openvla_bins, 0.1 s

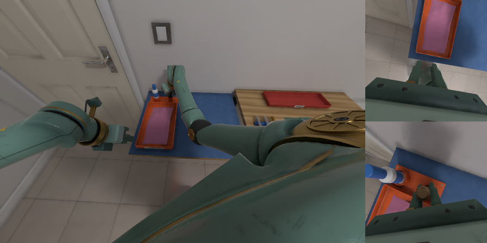R -78 -169 741, -25 20 95, 85 -42 31, 17. L -203 61 433, 15 26 95, 99 -1 -15, 26. Base. Camera 557, 0 -59 -81

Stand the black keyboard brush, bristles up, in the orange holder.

128 128 128 127 128 128 68 128 128 128 128 128 128 60 128 128 128
